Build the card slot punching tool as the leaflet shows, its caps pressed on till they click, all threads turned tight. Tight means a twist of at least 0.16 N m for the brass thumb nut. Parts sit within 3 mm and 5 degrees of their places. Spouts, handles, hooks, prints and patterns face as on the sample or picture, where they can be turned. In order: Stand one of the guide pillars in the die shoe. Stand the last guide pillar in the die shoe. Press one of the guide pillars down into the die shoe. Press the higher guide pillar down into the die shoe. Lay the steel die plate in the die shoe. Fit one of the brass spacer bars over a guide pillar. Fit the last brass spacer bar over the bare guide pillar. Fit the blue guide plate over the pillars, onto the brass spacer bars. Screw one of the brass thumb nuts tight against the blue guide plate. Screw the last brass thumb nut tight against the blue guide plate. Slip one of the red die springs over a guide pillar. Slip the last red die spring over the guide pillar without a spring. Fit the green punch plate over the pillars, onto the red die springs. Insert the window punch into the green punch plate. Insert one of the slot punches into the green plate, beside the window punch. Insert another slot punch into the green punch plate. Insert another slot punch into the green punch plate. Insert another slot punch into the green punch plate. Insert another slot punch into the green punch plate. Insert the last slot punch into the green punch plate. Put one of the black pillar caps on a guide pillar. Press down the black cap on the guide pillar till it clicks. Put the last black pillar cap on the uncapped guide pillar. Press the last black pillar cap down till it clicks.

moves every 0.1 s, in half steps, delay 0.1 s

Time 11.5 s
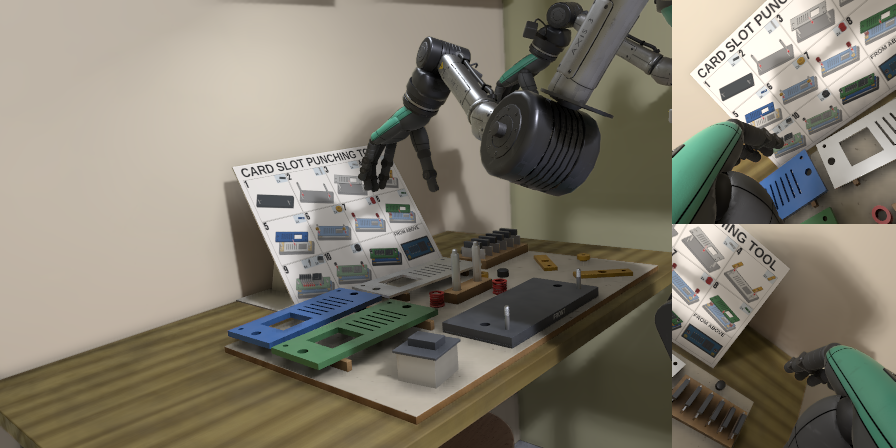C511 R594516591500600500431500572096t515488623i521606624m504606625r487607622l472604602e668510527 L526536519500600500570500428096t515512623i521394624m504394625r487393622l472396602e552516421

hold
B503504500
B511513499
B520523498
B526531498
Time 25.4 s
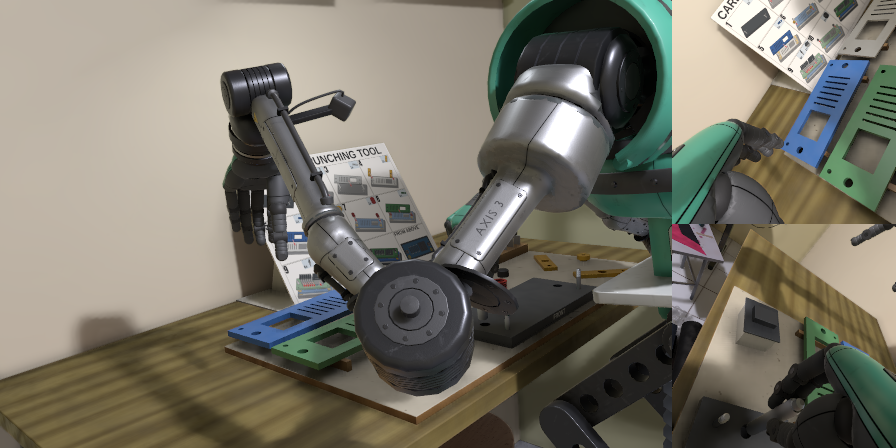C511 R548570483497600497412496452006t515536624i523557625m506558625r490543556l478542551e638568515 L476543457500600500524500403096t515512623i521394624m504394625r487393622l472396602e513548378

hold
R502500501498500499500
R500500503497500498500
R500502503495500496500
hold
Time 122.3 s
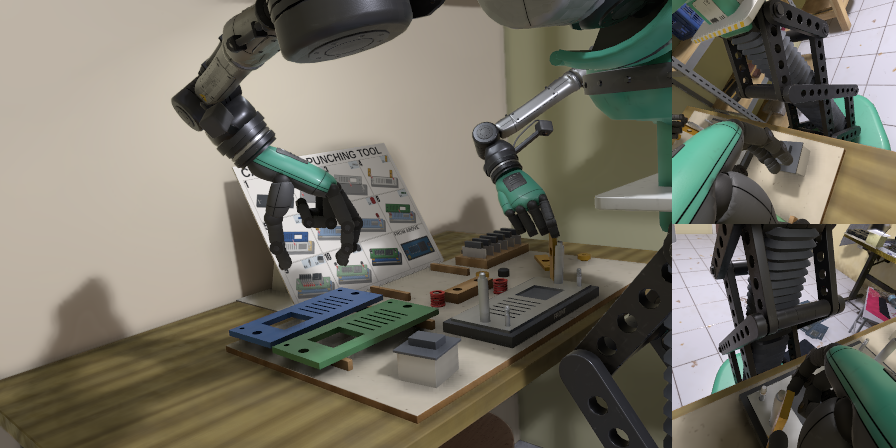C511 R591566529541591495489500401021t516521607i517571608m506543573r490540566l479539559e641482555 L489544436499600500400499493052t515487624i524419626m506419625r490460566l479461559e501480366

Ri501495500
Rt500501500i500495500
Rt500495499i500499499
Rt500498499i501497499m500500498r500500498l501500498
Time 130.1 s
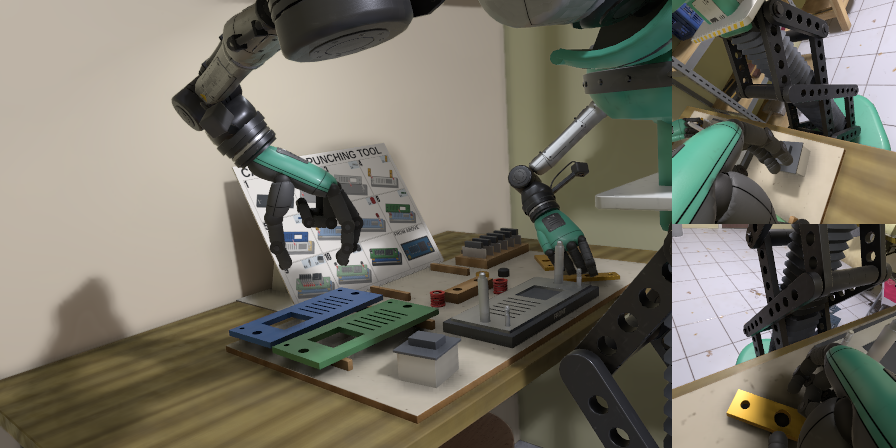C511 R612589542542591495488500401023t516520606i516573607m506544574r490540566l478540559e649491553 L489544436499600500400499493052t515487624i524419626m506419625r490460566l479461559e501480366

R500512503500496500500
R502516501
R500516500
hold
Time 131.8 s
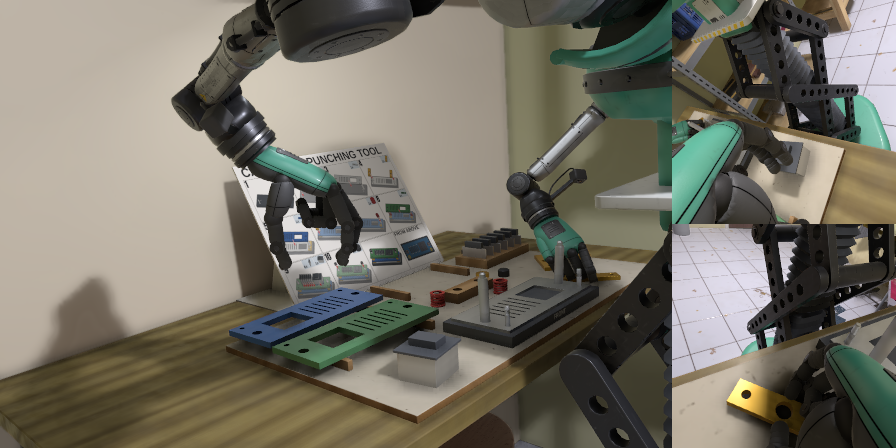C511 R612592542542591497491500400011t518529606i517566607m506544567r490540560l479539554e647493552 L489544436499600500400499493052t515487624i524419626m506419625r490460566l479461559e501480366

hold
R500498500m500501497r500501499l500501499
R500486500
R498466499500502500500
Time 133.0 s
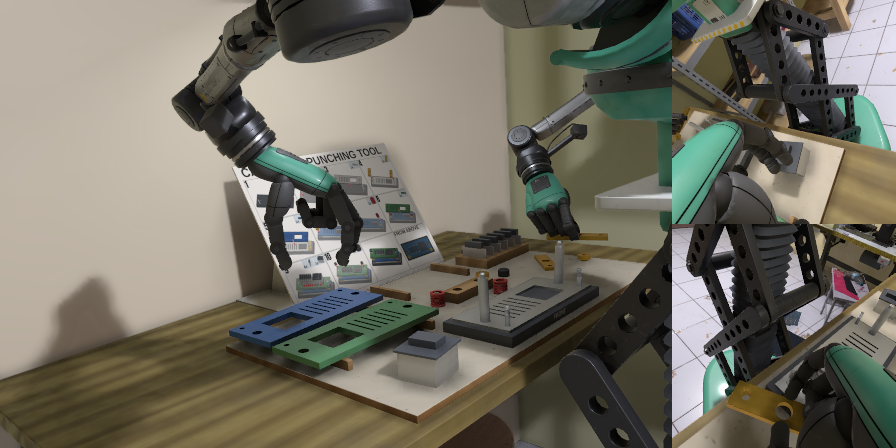C511 R603569534539591484461500408012t517529607i517566608m506545563r490543556l478541551e659483553 L489544436499600500400499493052t515487624i524419626m506419625r490460566l479461559e501480366

R465462469499536502500
R465466469500536500500
R467484471500534500500
R472506474499528502500
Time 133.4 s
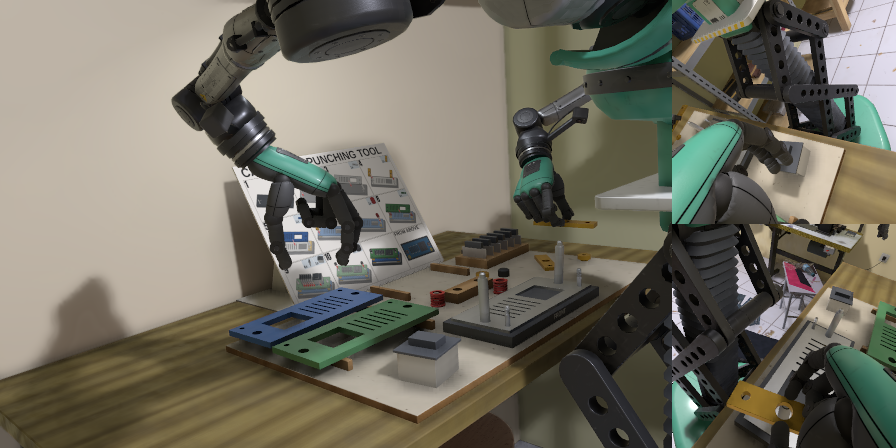C511 R595561527533591474438500421012t517529607i517566608m506545563r490543556l478541551e664481552 L489544436499600500400499493052t515487624i524419626m506419625r490460566l479461559e501480366

R482524484499518502500
R493530492500508500500
R498520499
hold
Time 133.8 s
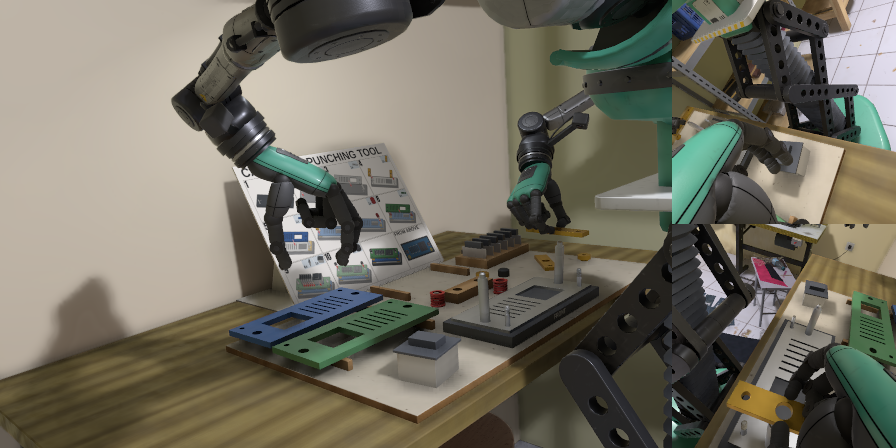C511 R591565523529591469428500431012t517529607i517566608m506545563r490543556l478541551e664482551 L489544436499600500400499493052t515487624i524419626m506419625r490460566l479461559e501480366

hold
hold
R504502501497500500500
R507508500494500501500e497502500
R506516499e490500503
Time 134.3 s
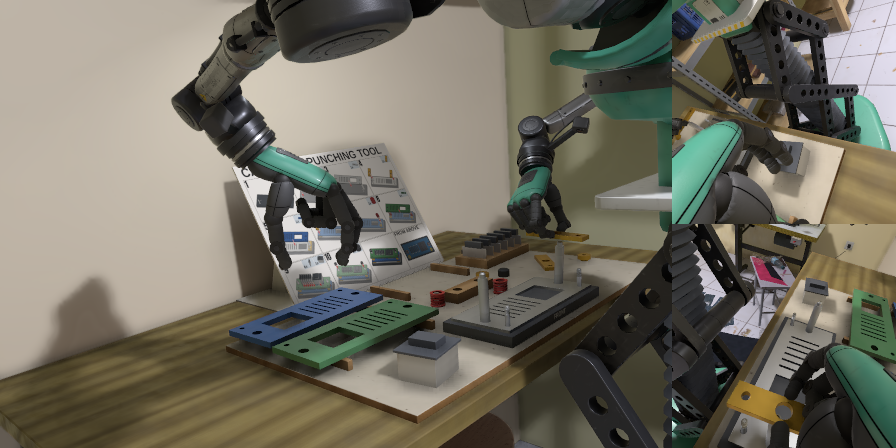C511 R591566523529590469428499431012t517529607i517566608m506545563r490543556l478541551e664483551 L489544436499600500400499493052t515487624i524419626m506419625r490460566l479461559e501480366

R503518500e488502503
R500518500e492508501
R500514500
R497510500
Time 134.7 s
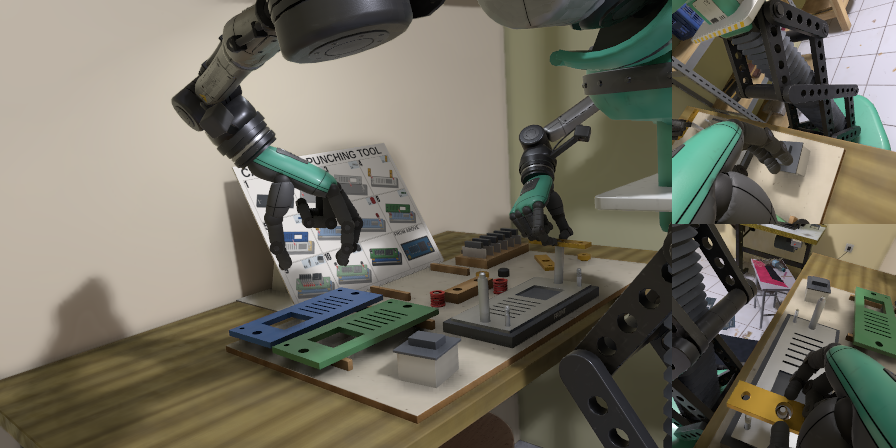C511 R592570523529590467428498431012t517529607i517566608m506545563r490543556l478541551e662484552 L489544436499600500400499493052t515487624i524419626m506419625r490460566l479461559e501480366

R497508500
R496506502
R498504503
hold
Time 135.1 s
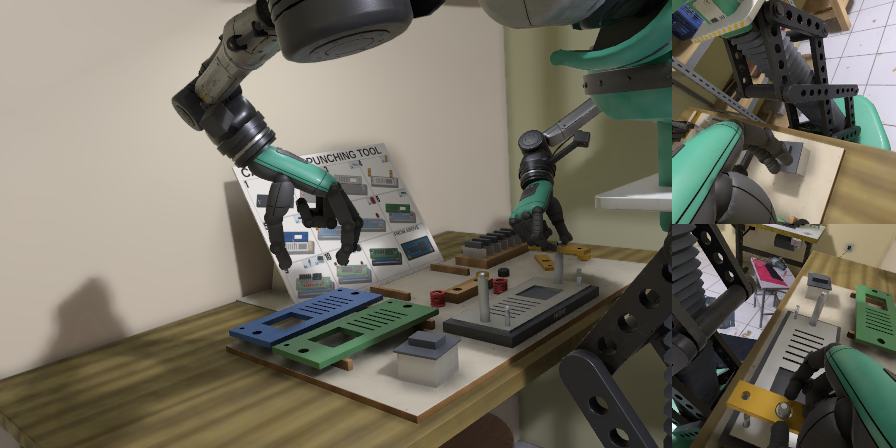C511 R591572523529590467428498431012t517529607i517566608m506545563r490543556l478541551e661485552 L489544436499600500400499493052t515487624i524419626m506419625r490460566l479461559e501480366

hold
hold
R497512500498498499500
R497524500
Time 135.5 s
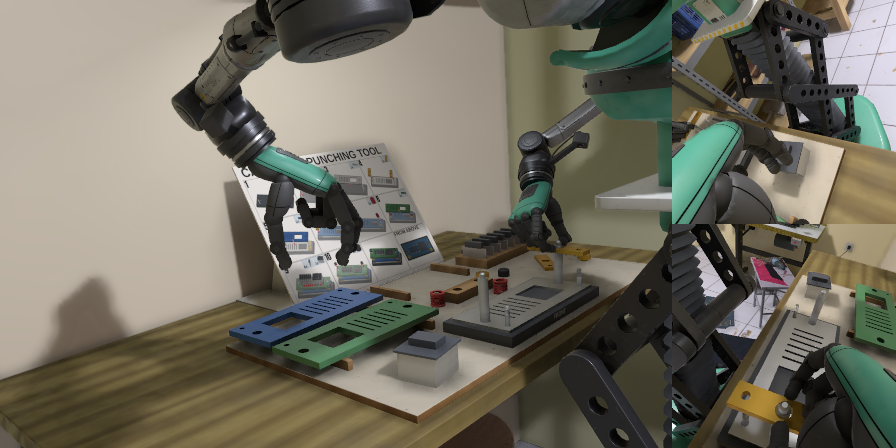C511 R591572524529590467428498431012t517529607i517566608m506545563r490543556l478541551e661485552 L489544436499600500400499493052t515487624i524419626m506419625r490460566l479461559e501480366

R500530500500498500500
R500528500
R500524500
R500520500
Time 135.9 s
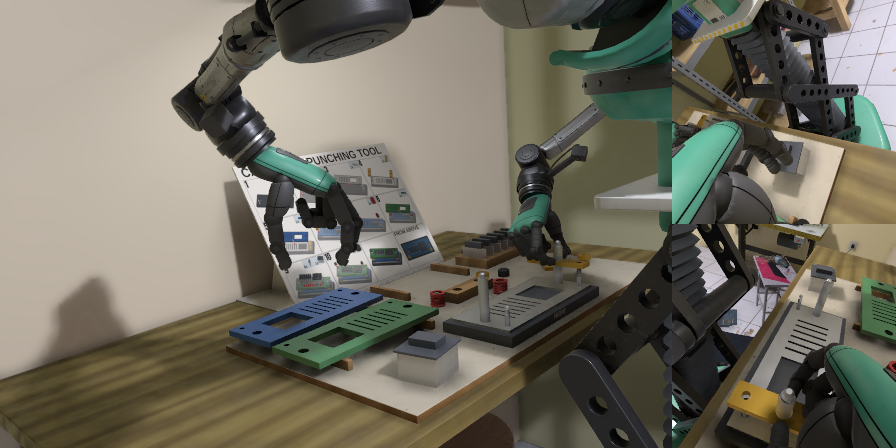C511 R591579524530590467429498430012t517529607i517566608m506545563r490543556l478541551e658488552 L489544436499600500400499493052t515487624i524419626m506419625r490460566l479461559e501480366

R500524500
R500530500
R500528500
R500520500
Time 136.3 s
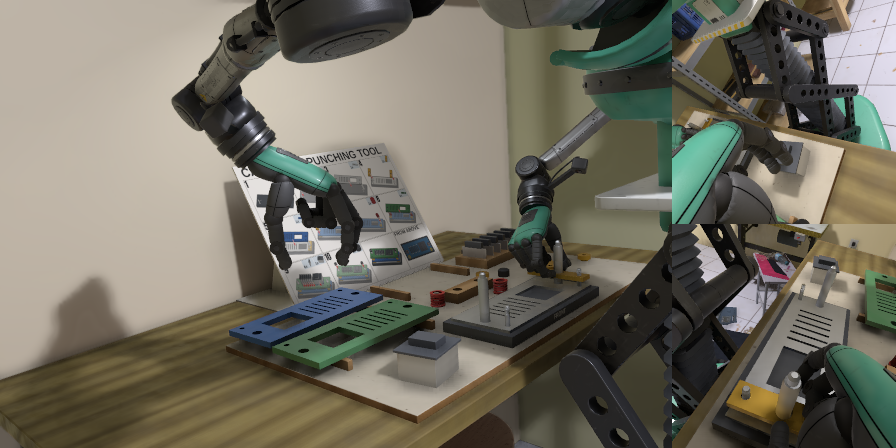C511 R591585524530590467429498430012t517529607i517566608m506545563r490543556l478541551e656491552 L489544436499600500400499493052t515487624i524419626m506419625r490460566l479461559e501480366

R500510500
hold
hold
Rt499507497i501493497
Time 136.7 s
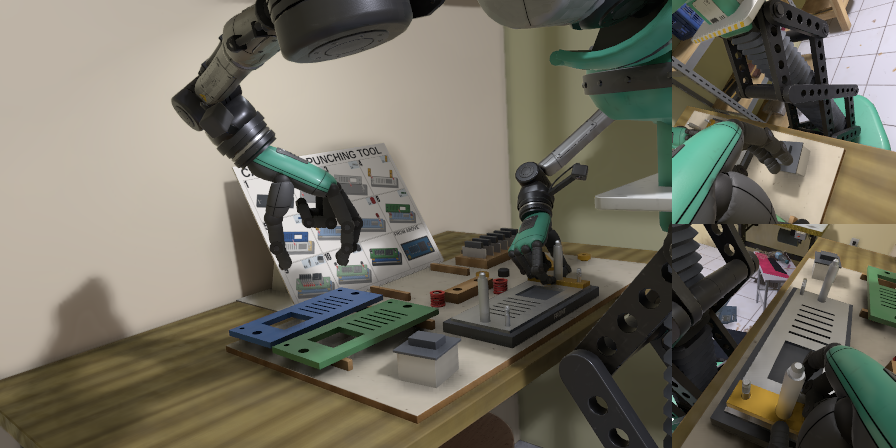C511 R591587524529590467429498430012t517529607i517566608m506545563r490543556l478541551e655492552 L489544436499600500400499493052t515487624i524419626m506419625r490460566l479461559e501480366

R500500500t500502499i501497499
Rt500499500i500501500
Rt500498500
Rt500498500i499502500
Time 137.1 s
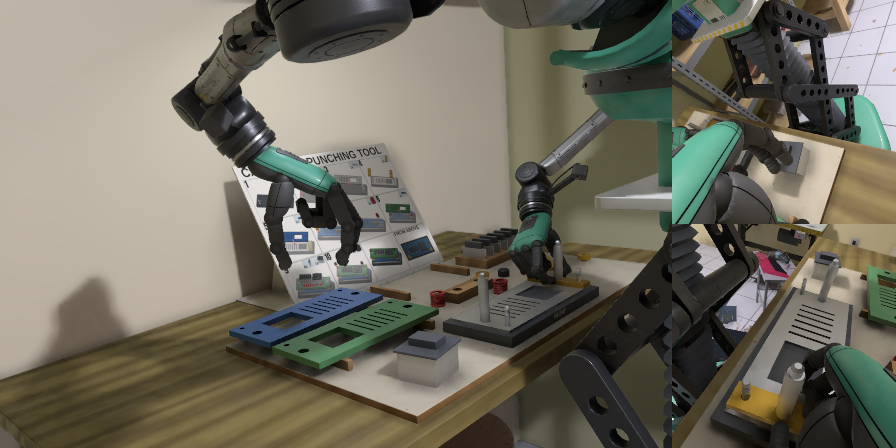C511 R591587524529590467429498430013t517528606i518566608m506545563r490543556l478541551e655492552 L489544436499600500400499493052t515487624i524419626m506419625r490460566l479461559e501480366

Rt500497500i500503500
Rt500497500i500504500
Rm500499503r500499502l500499501
R500496500m500499506r500499504l500499503
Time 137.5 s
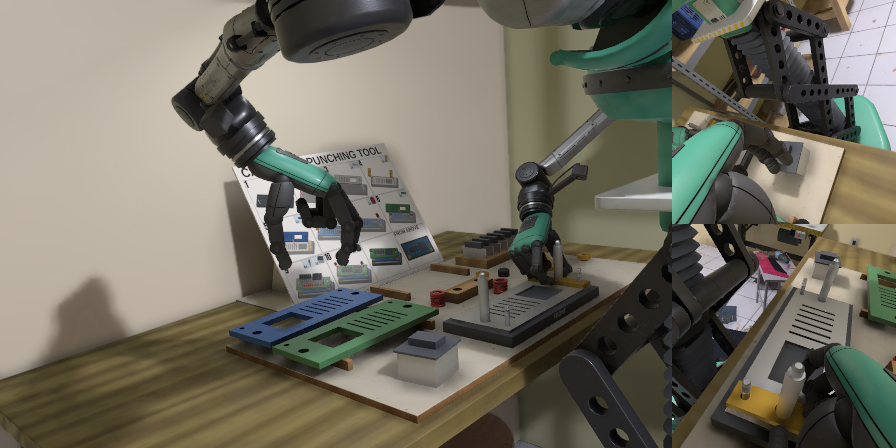C511 R591587524529590467429498430018t517524606i517570608m506545563r490543556l478541551e655492552 L489544436499600500400499493052t515487624i524419626m506419625r490460566l479461559e501480366

R500480500l501497504e506488502
R500460500m500500506r500499506l501499505e512474504
R500434500m500500506e525462503
R500418500r500499505l500500503
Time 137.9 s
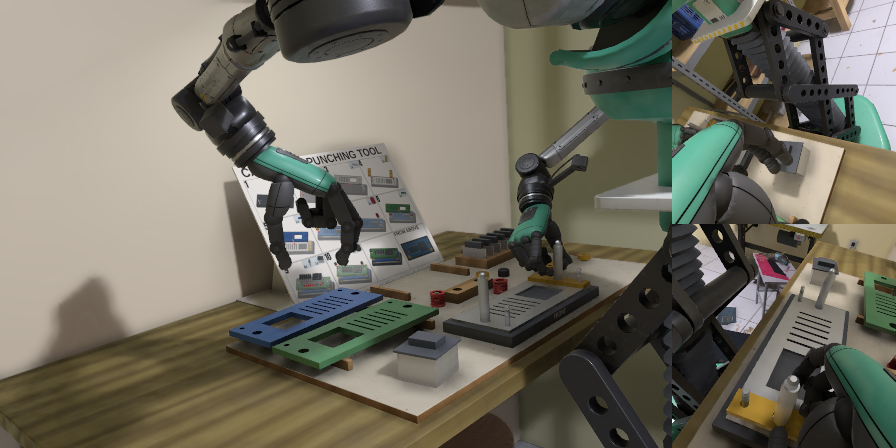C511 R591581524529590467429498430019t517524606i517571608m506544570r490541562l479539556e656490552 L489544436499600500400499493052t515487624i524419626m506419625r490460566l479461559e501480366

R502428501r500500502
R500450500r500500502l500500502
R500474500
hold
